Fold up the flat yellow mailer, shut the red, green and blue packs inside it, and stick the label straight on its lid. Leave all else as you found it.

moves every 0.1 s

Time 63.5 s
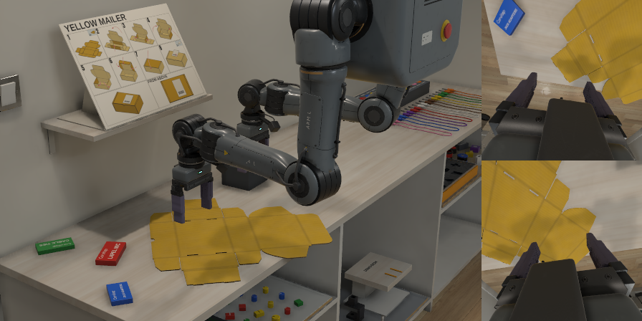C521 R505699767500600500559500581094e588646730 L468697680500600500559500581094e536650621

hold
R500498500 L500498500
R500492500e500492500 L500492500e500492500
R500484500e500483500 L500484500e500483500
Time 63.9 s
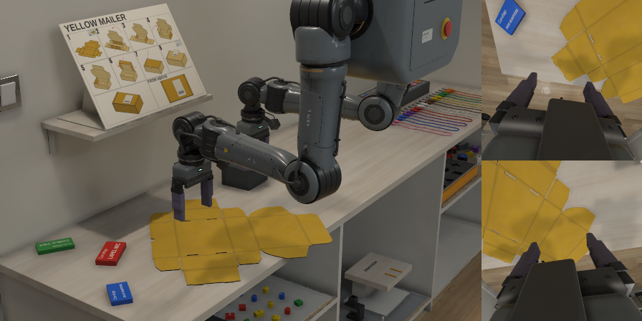C521 R505696767500600500559500581094e588645730 L468695680500600500559500581094e536649621

R500477500e500479500 L499478500e500479500
R500475500e500480500 L500475500e499480500
R500477500e500480500 L500476500e499480500
R500480500e500480500 L500480500e500480500
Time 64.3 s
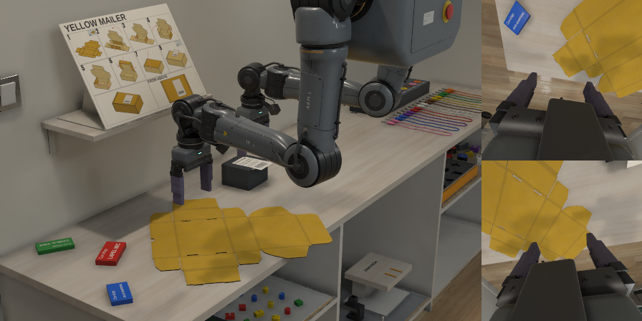C521 R505685767500600500559500581094e588636730 L468684680500600500559500581094e535639621

R500481500e500480500 L500481500e500480500
R500481500e500480500 L500480500e500480500
R500480500e500480500 L500480500e500480500
R500481500e500480500 L500481500e500480500
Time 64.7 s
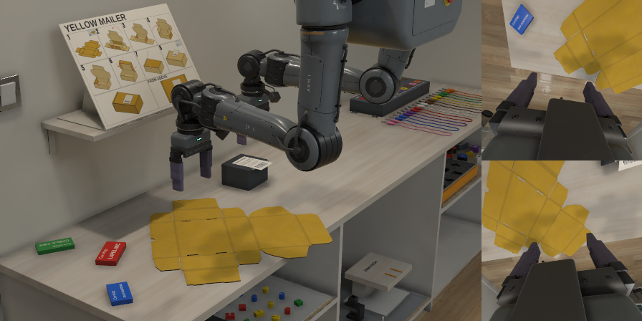C521 R505678767500600500559500581094e588627730 L468676680500600500559500581094e535630621

R500485500e500480500 L500485500e501480500
R500492500e500485500 L500492500e501485501
hold
hold
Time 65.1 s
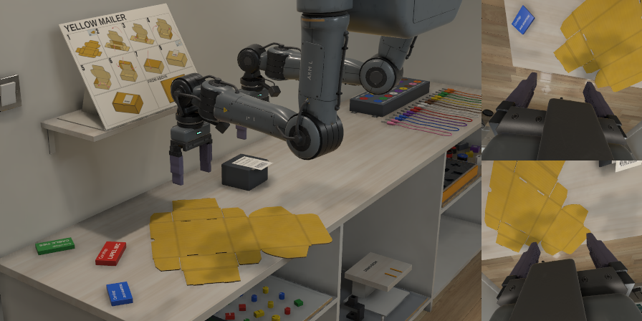C521 R505674767500600500559500581094e588621730 L468673680500600500559500581094e536624621

hold
hold
R501501497500500500460 L501500501500500500460
R509507479500497500460 L507507504500500500460
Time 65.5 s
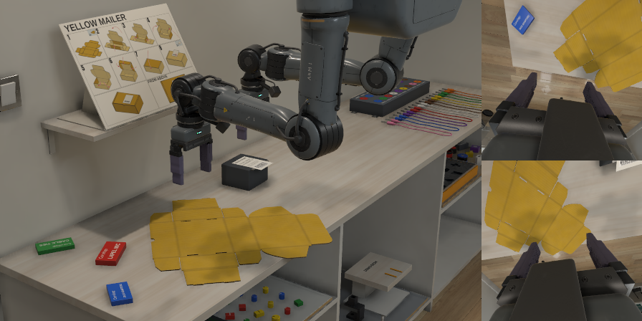C521 R506674765500600500559500581094e588621730 L468673681500600500559500581094e536624621

R517514460500494500460 L514514507500500500460
R522518450500490500500 L519518508
R521517451500487500460 L518517509
R520517452500486500460 L517517510500500500468
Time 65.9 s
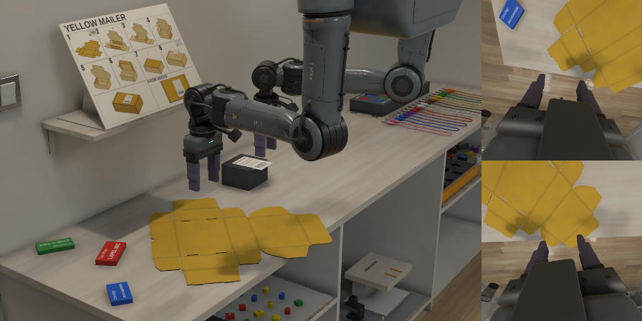C521 R515682744500600501545500590054e602624722 L476680685500600500559500581057e538624619

R520517451499486500460 L517517510
R520517451499487500460 L517517510
R520517452500487500460 L516516510501501500500
R520517451500486500460 L517516510503508500500
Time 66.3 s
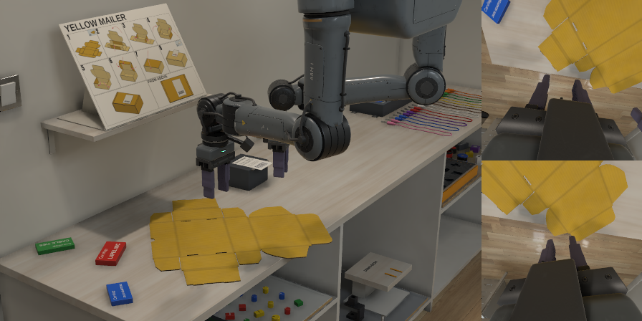C521 R525689723500600501525500597022e614624720 L483688689500600501561500579046e539624619

R521517451499486500470 L517517509506516501500
R521517451499486500500 L517518509509526501500
R520517451500486500500 L517517509512533501500
R519517452500487500500 L517516510513536502500
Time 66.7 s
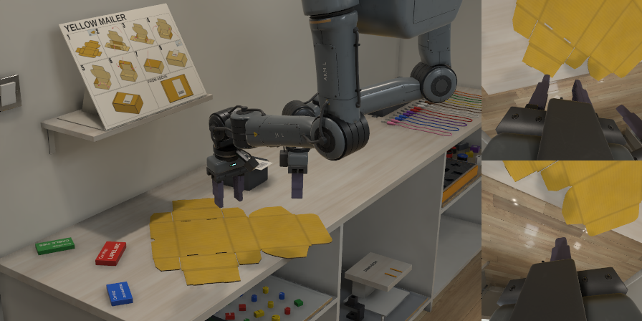C521 R534697701500600501504499600000e620624723 L491696694501599515588492546046e549624620

R520517452499487500500 L517517509513536502500
R521517451499486500500 L517517509513536502500
R520517451500486500500 L517516510513536502500
R520517452500486500500 L516516510513536501500
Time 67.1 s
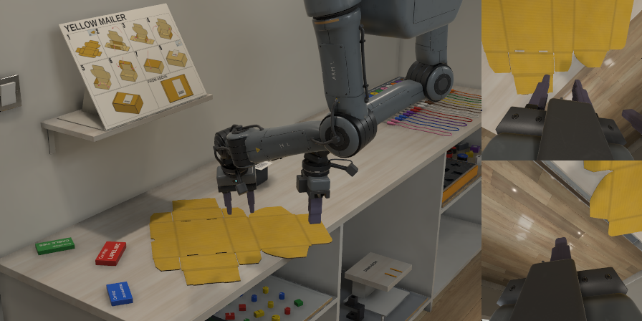C521 R544705680500600501482499598000e618624726 L498703698511594531599491491046e553623623

R519516453499487500500 L515516509513536501500
R516513460499491500500 L514514508513536502500
R512510469500496500500 L511510505511533502500
R506505483 L505505503507520500500
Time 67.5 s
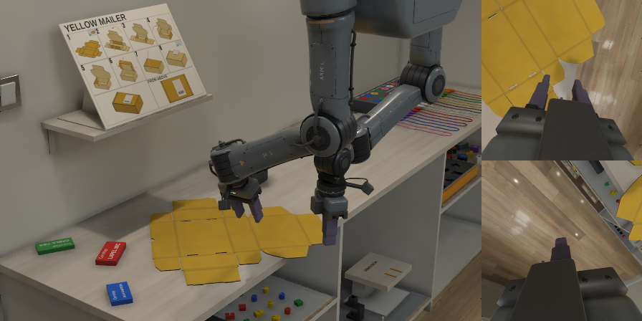C521 R551710664500600500471499596000e613624723 L503709701526589538582500443046e543624625

L501501501
L500500500500501500500
hold
R500500500
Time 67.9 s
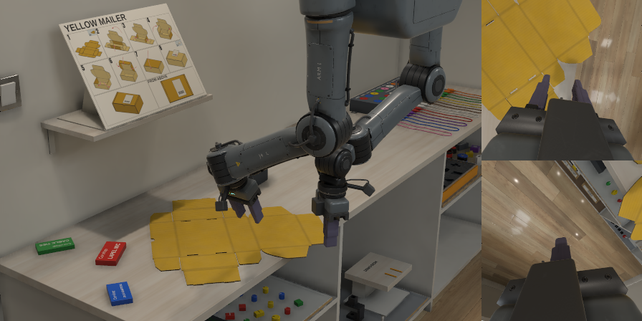C521 R551710664500600500472500596000e613624722 L504709701528588538580500441046e541624626

B501500500
B507501498
B519504493
R497500501500499500500 B532507488
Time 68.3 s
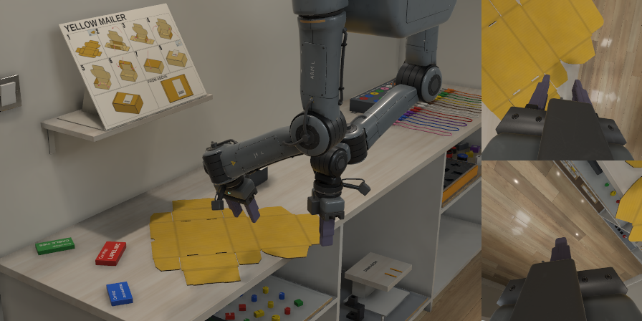C521 R549711665500600500472500596000e610624724 L501709703528588537580500440046e538624628

B544508485
B552509482
R500500502 B557510480
B559511480
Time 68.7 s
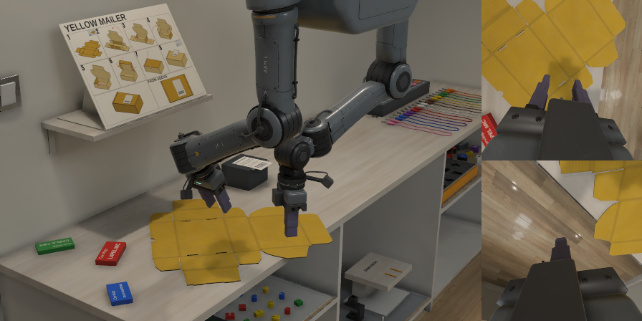C521 R525711679500600500478500597000e594624732 L480709720530588536576500435046e516624640

B558511481
B553510482
B544508484
B533506488
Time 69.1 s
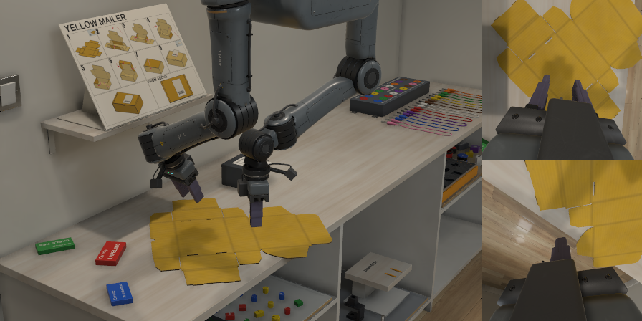C521 R505710693500600500483500599000e576624742 L462709736532588534573500431046e493624655

B521504493
B508502497
hold
hold
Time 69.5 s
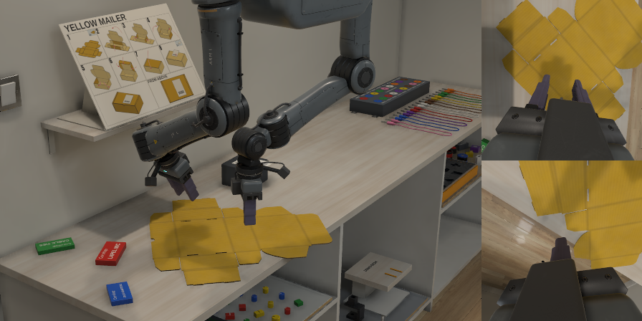C521 R503711694500600500484500599000e572624744 L461709738533588534572500431046e488624658

hold
hold
hold
hold
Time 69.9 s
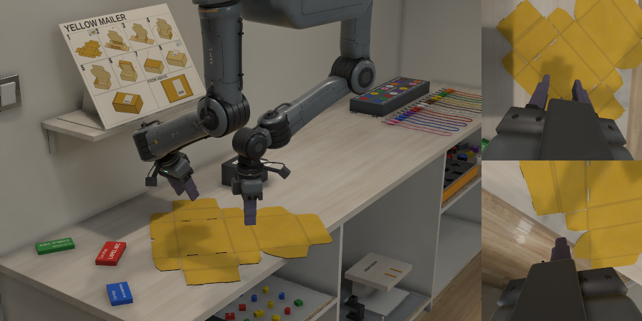C521 R503710694500600500484500599000e572624744 L461709738532588534572500431046e488624658

R500516499 L500522500
R500532498 L501545500
R500537497 L500553498
R500536498 L500550499
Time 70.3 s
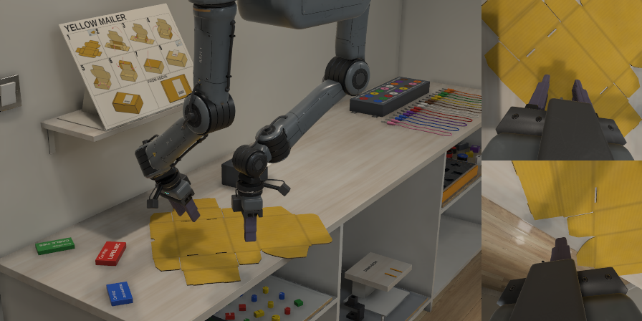C521 R503722693500600500484500599000e568624741 L461725738533588534572500431046e480624661

R500536499 L500540499
R500535499 L500529499
R500529498 L499518498
R500522498 L500510499
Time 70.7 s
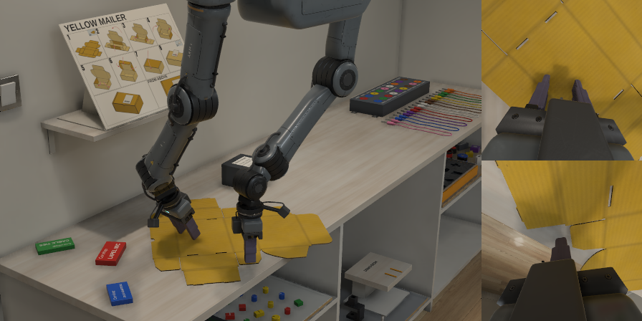C521 R503738693500600500484500599000e559623734 L461739737532588534572500431046e470622670

R501515500 L502506499
R501508502 L502505498
R500505504 L502505498
R500503505 L503507498
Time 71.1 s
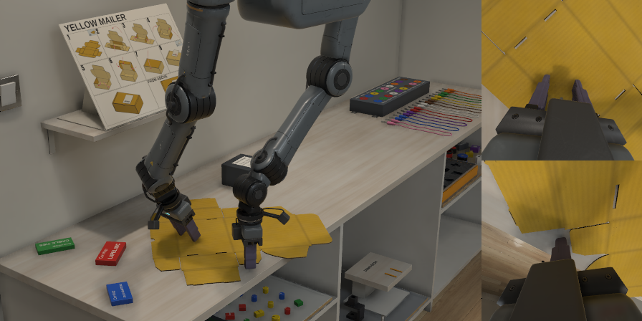C521 R503742694500600500484500599000e555622731 L461739737533588534572500431046e469621672

R499501506
R500501508
R500501508
R500500508
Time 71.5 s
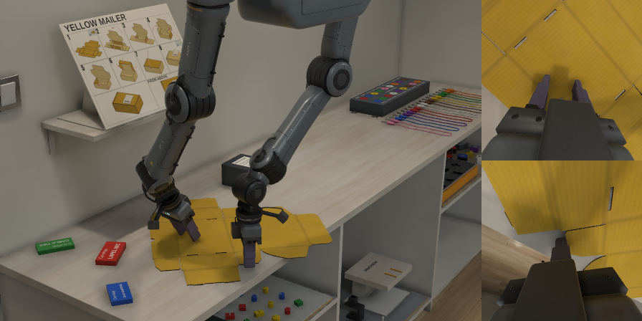C521 R502742696500600500484500599000e555623732 L461740737533588534572500431046e469621672

R500497507503501500500
R500494506507501501500
R500490505510500502500
R500487506511500502500
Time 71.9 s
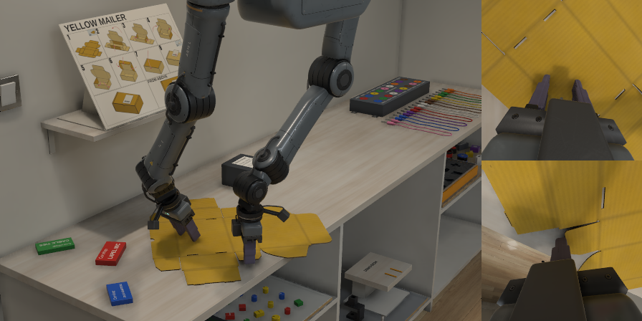C521 R502738696498600509484490598000e556623733 L461740737533588534572500431046e469621672

R500485508513500502500
R499483511514500502500
R498482515515500502500
R498482519516501502500
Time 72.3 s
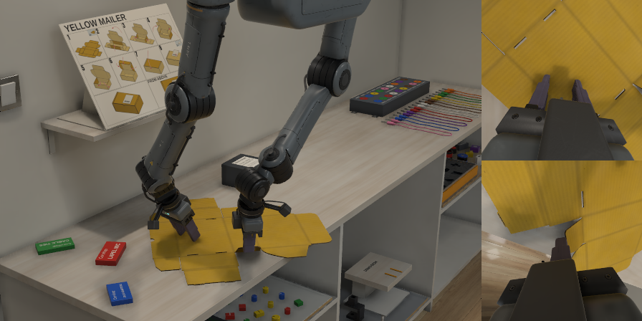C521 R502732700495596527484473595000e555623734 L461740737533588534572500431046e469621672

R497485524515501502500
R497488528513500502500
R497493531508500501500
R498497530503500500500
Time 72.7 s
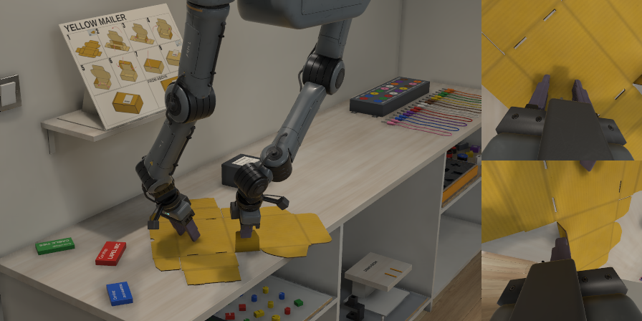C521 R500727710493590543486456589000e552623739 L461740737533588534572500431046e469621672

R497504529498500500500
R497511527493500499500
R499517522488500498500
R500520516484500498500
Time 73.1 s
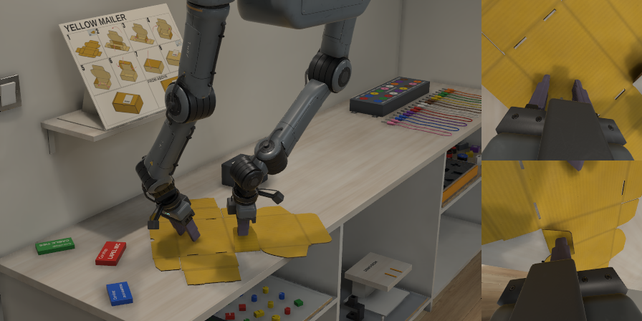C521 R498731722495594534485465593000e557623746 L461740737532588534572500431046e469621672

R500520509481500498500
R500518503481500497500
R501514499487500498500
R502506497492500499500
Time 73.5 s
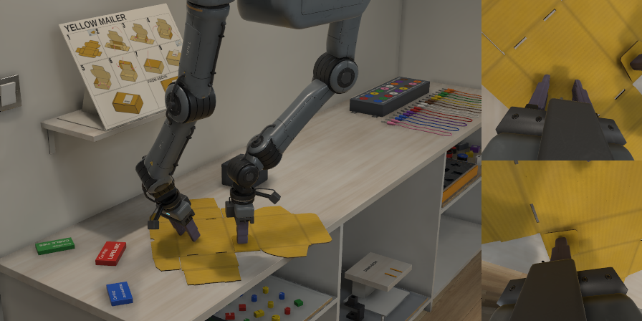C521 R498739724498599510484490598000e561624747 L461740737532588534572500431046e469621672

R502486496495500499500e512500509
R502468496497500500540
R503461493497500500540
R505464487497500499540
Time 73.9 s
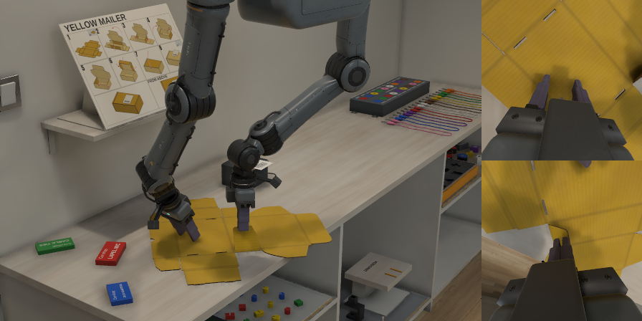C521 R498725721499600503484497599012e569624751 L461740737532588534572500431046e469621672

R507476482497500499540
R509491478498500499531
R506506485
R502517494499500500486
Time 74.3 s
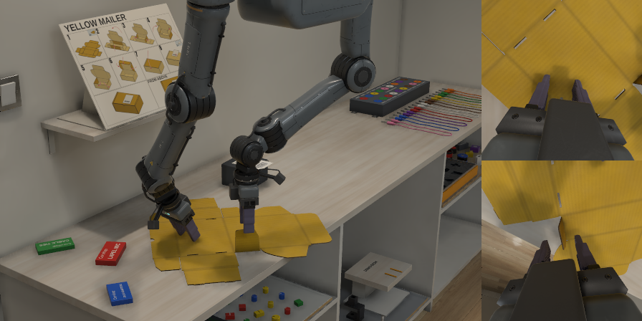C521 R501723714500600500484500599050e573624749 L461740737532588534572500431046e469621672

R501522500
R501521500500500500460
R501514502500500500460
R501507503500500500460 L504505498
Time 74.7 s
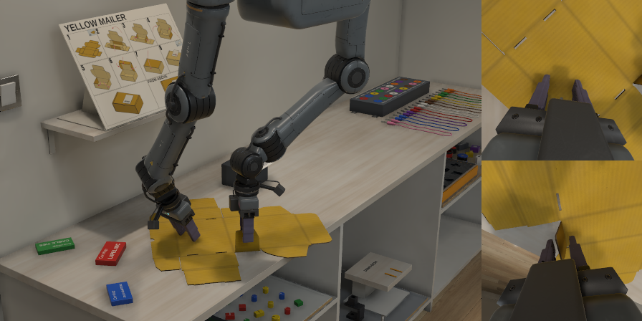C521 R501731715500600500484500599023e568624747 L461740737532588534572500431046e469621672

R501502503500500500470 L502499499
L501490501
R500499500 L500480502
L499477500e519505481
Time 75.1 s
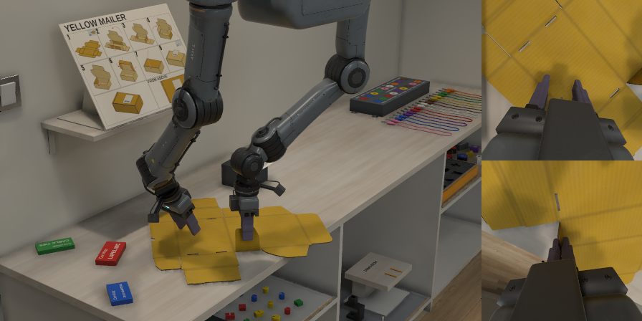C521 R501731716500600500484500599006e568624747 L461734738532588534572500431046e473623667

L500486499
L501495500
hold
R500500500
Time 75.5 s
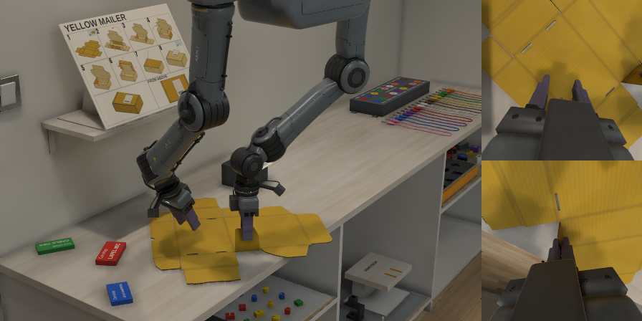C521 R501731715500600500484500599006e568624747 L461731737532588534572500431046e477624664

R502500500500499500500
R511499500500496500500 L502499499
R521499501500491500500 L504498498
R534500503500485500500 L506497497
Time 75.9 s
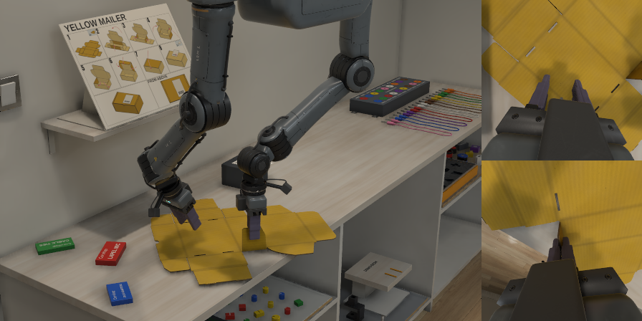C521 R507731716500600500474500597006e572624749 L462730737532588534572500431046e478624663

R542500506500479500500 L505497497
R544500510500476500500 L505497498
R541500514500475500500 L505497498
R535500518500474500500 L504497498
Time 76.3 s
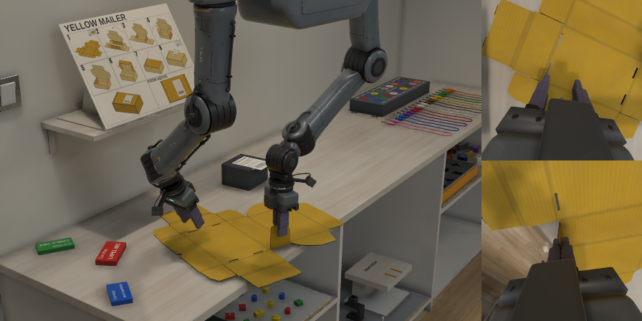C521 R526731721499600500441500580006e583621762 L464729736532588534572500431046e480624660

R530500520500473499500 L504497498
R522501524500474499500 L504497498
R516501526500474500500 L505497497
R509500527500474500500 L505497497
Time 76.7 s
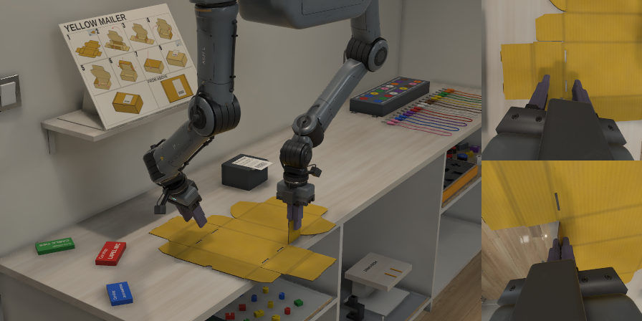C521 R535731732500600500413500549006e586616775 L466727735532588534572500431046e483624658

R502500528500474500500 L505496498
R494500530500474500500e484491524 L504496497
R489500531500474499500 L504497497
R482500532500474499500 L504497498
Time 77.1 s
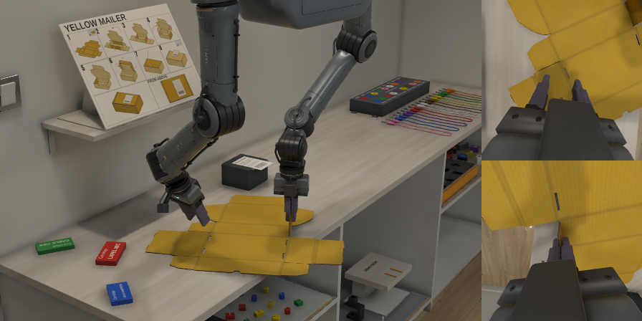C521 R531731746500600500401500511006e579612786 L468726734532588534572500431046e486624656

R477500531500474500500 L505497498
R470500531500474500500 L505497497
R465500531500474500500 L504497497
R458500530501474501500 L504497497
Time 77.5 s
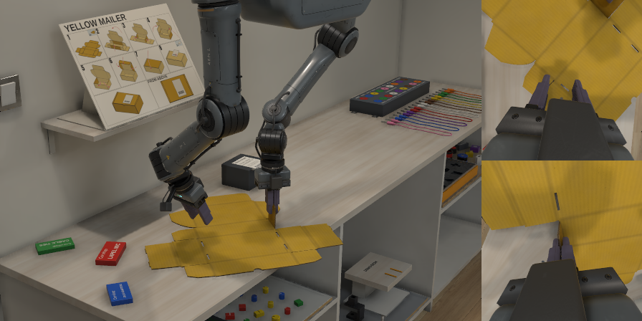C521 R517731759500600500405500470006e567609791 L470724732532588534572500431046e488624654

R455500529501473500500 L505497498
R450500528500474500500 L505496498
R448500526500475500500 L504496498
R456499520500479500500 L503497497
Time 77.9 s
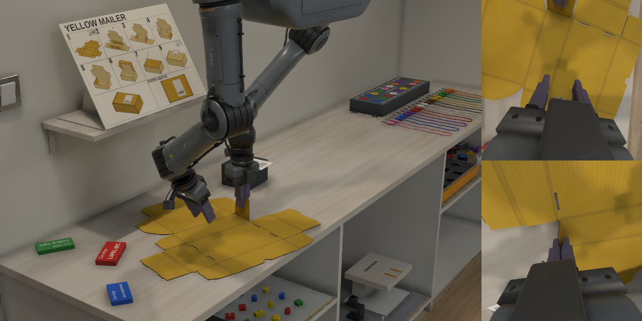C521 R495731771500600499424500435006e546606789 L472723732532588534572500431046e490624652

R468499514500485500524 L503499498
R483501507501493501500
hold
R501501500500500500500
